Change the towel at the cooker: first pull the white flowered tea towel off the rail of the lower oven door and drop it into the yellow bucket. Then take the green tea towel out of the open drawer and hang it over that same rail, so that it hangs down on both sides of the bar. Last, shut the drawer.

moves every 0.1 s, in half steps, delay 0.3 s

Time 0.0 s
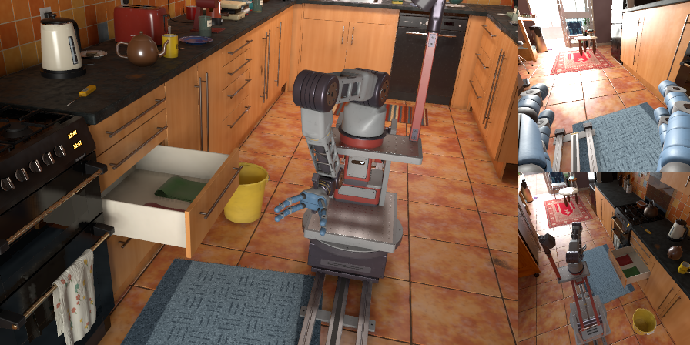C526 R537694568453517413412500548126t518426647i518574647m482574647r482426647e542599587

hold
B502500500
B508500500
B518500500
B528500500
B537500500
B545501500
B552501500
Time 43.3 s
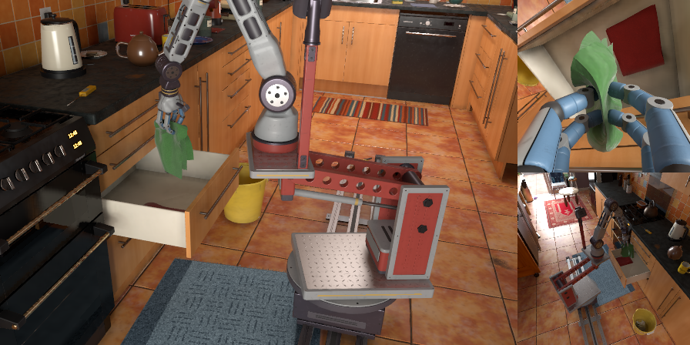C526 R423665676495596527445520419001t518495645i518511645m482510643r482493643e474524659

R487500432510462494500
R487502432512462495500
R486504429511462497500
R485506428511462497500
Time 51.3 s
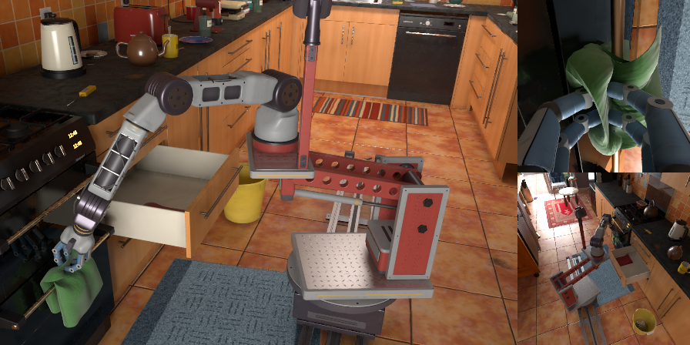C526 R361730557455588512585547477009t518487645i518511644m482512643r482489644e438605590

Ri500502500m500502500r500498500
Rt500502500
Ri500498500m500497499r500501500
Rm500498500
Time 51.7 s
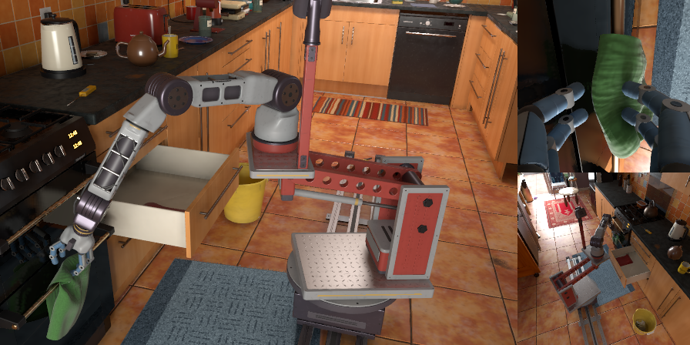C526 R360731557455588512585547477043t518471646i518530647m482531647r482471646e438605590

hold
hold
hold
hold
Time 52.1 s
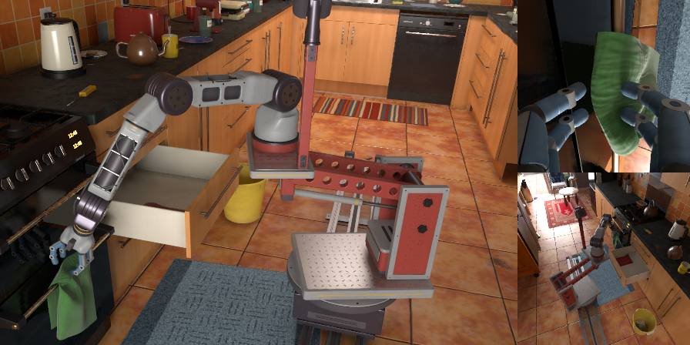C526 R360731557455588512585547477040t519472646i518528646m482529647r482472646e438605590

R510480499501500503500
R520462497502500505500
R532446492502500508500
R541448491505502507500
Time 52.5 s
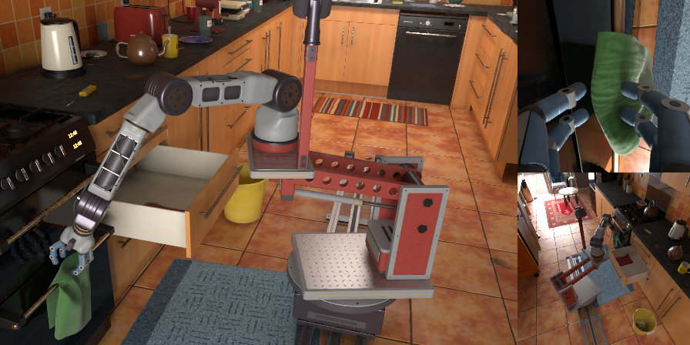C526 R361730557454588513585547477040t519472646i518528646m482529647r482472646e438604590

R558442486506502510500
R571442486507502513500
R578442486505500516500
R577444488505500516500
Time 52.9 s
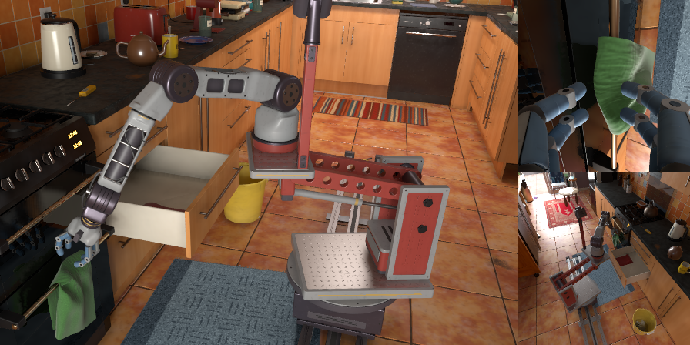C526 R369719556449585515582553478040t519472647i518528646m482528647r482472646e444592587

R567452491503500515500
R549464493502500513500
R527482496
hold
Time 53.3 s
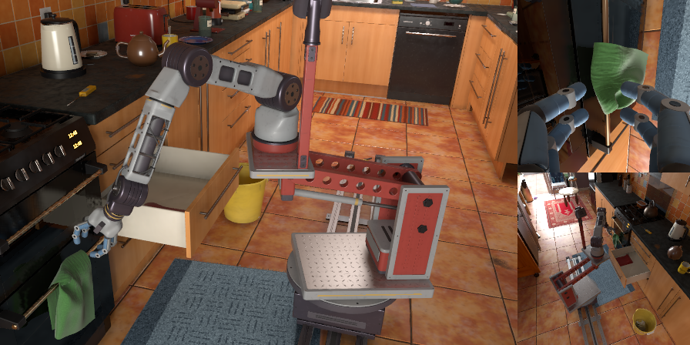C526 R384707553440578517576562479040t519472646i518528646m482528647r482472646e455580582

R500500500500500500500
hold
R500500500
hold
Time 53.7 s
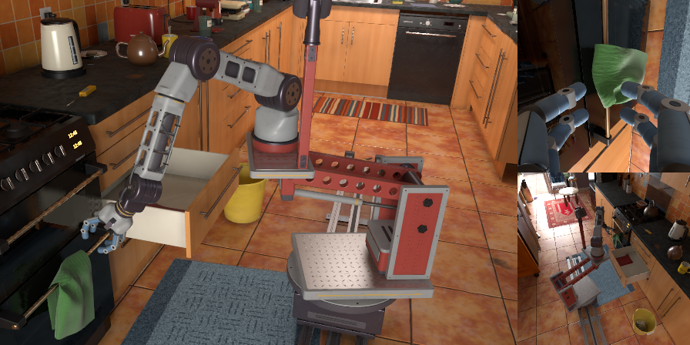C526 R387705553438576517574564480040t519472646i518528646m482528647r482472646e458577581

hold
hold
R521502511499504497500m500499500
R546502525500510496500t500504500i500496500m500495500r500504500
R573504537502516492500t500507500i500493500m500492500r500507500
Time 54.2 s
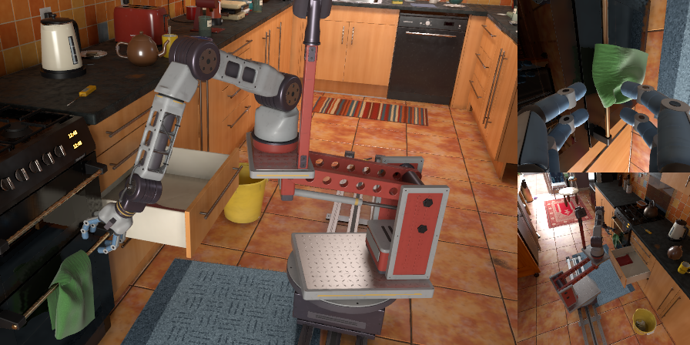C526 R387705553438576517574564480040t519472647i518528646m482528647r482472646e458577581

R589506546503520490500t500510500i500490500m500490500r500510500
R601506553505522491500t500511500i500489500m500489500r500511500
R604506556504522493500t500510500i500489500r500511500
R605508555506522494500t500507497i500489496m500488495r500511496
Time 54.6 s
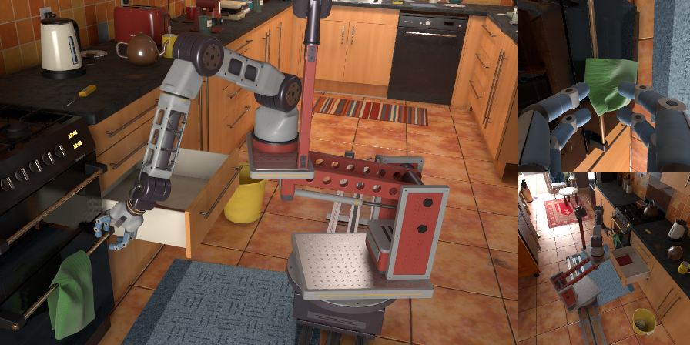C526 R400706559443579523574561473027t519479647i518522647m482521647r482478646e462573581

R605508555508522493500t500501500i500499500m500498500r500501500
R605510555510520494500t500501501i500499501m500498501r500500501
R604508556509520496500t500505499i500492498m500493498r500508498
R601512562509518496500t500518491i500474486m500474486r500526486
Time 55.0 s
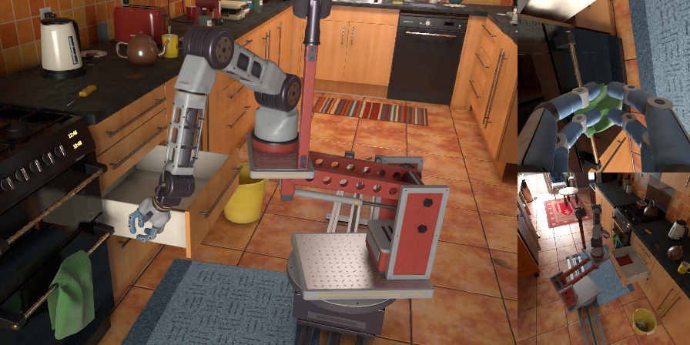C526 R421707571451580534572559465006t519489645i518510645m482510645r482490645e469569578

R596516566509516496500t500499501i500501501m500501501r500499501
R590522574508516498500r500495503
R583524577507514499500t500496502i500506503m500505503
R573528583506514497500t500499500i500503501m500503501
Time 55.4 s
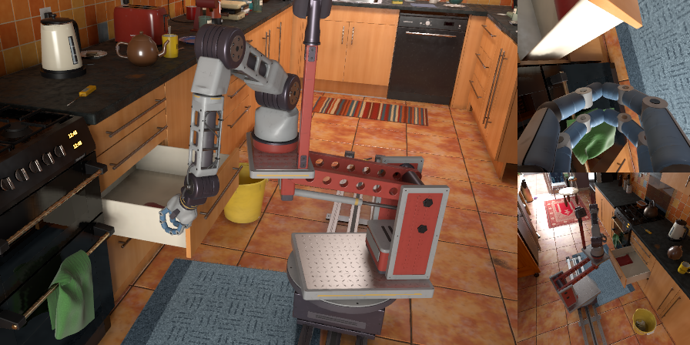C526 R439709582456579543569560460000t519494644i518504643m482505644r482494644e475567575

R564532587505514496500m500501500
R555538591503516495500
R550538593501518494500
R542538591501520494500
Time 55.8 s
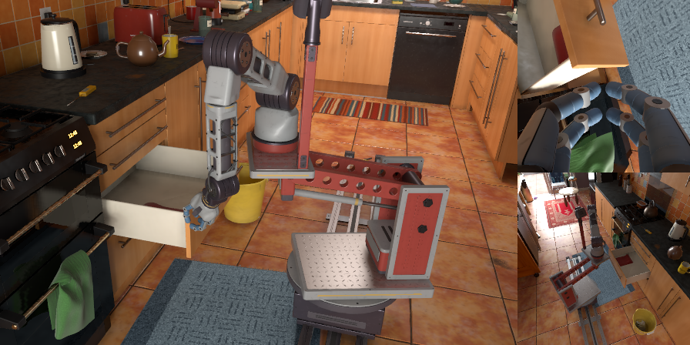C526 R456715600463577551566561456005t519490646i518511647m482510647r482490647e480572571

R531534585501520494500
R504526568502514496500
R475516550
R452506533503498499500
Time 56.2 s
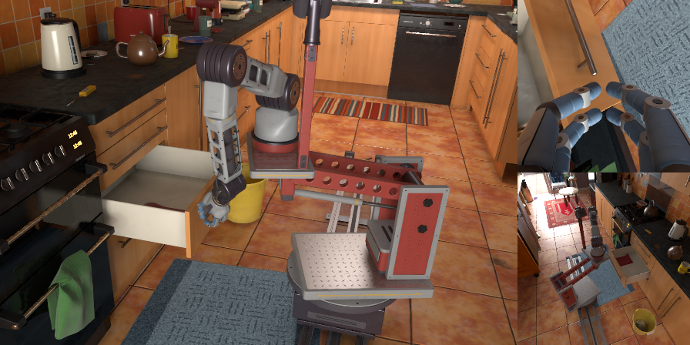C526 R464721616471578555562559449005t519490646i518511647m482510647r482490647e477578569

R442502523503492499500
R433500518503488499500
R425500521502486501500
R411500525503482499500r500495501
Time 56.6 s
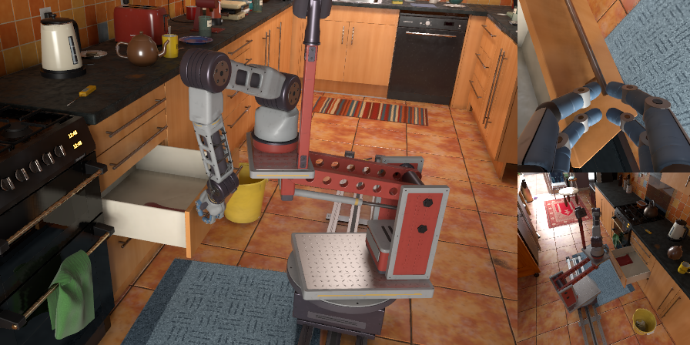C526 R458724626474578557562559448005t519490646i518511647m482510647r482492646e463583574

R402500526501480498500r500494502
R396500528500478500500r500493502
R395500529500476500500r500492502
R396500528501474503500r500492503
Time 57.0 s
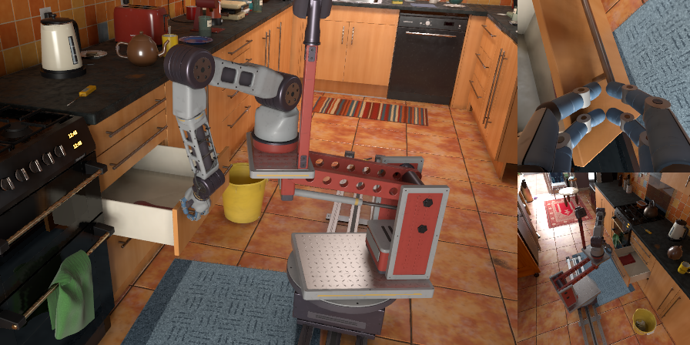C526 R441724631468577555568559456005t519490646i518511647m482510647r482494645e451583585

R396498528503474504500r500491503
R398498529502472505500
R398500529503472506500r500492502
R398500529503472506500r500491502
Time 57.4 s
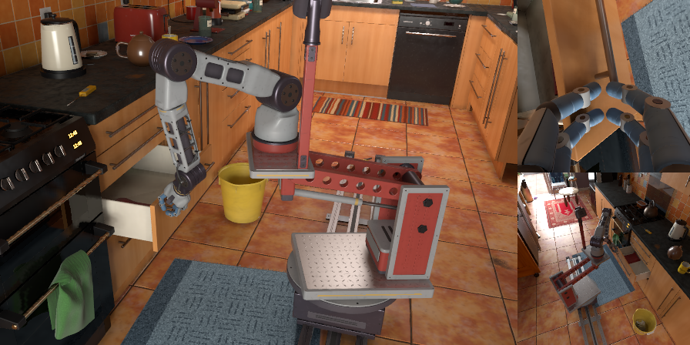C526 R421724636459577549574560469005t519490646i518511647m482510647r482492646e438582599

R398500529505472507500
R402500529504474509500r500492502
R410500526506476510500
R427500522505482507500
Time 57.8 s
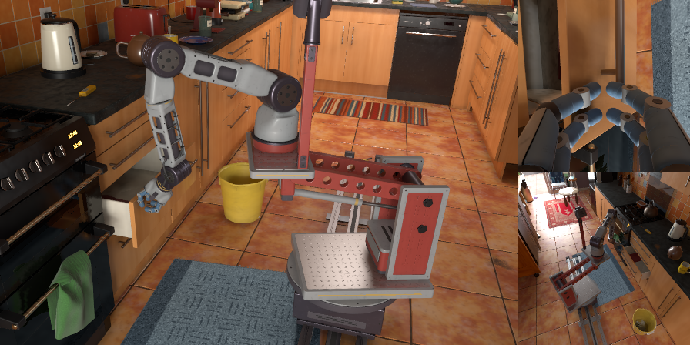C526 R403724641449574543576563482005t519490646i518511647m482510647r482490646e431583610

R443500517503488506500
R455500512
R458500511501494503500r500497501
R458500511501494503500
